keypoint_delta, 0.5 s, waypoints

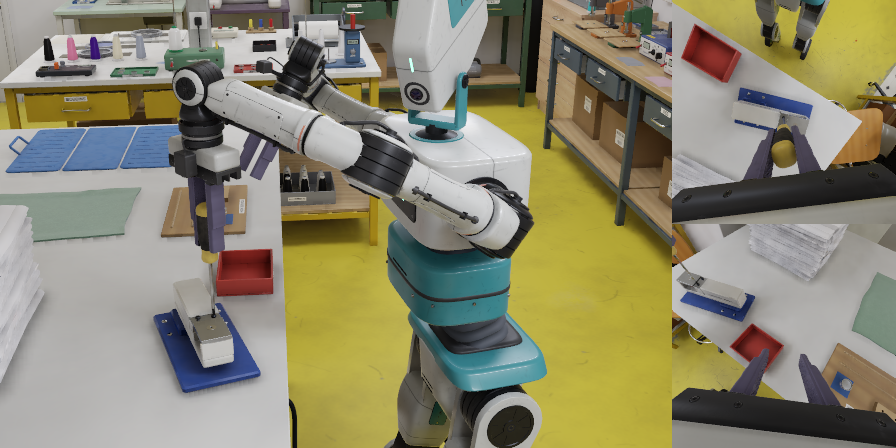R -184 590 1675, -46 84 -29, -53 0 85, 55. L -212 573 1278, -1 100 0, 69 1 -73, 29. Base. Camera 791, -1 39 92, 100 1 0

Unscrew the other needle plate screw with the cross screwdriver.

R500500500 L499502503495500544506500453 B500500500
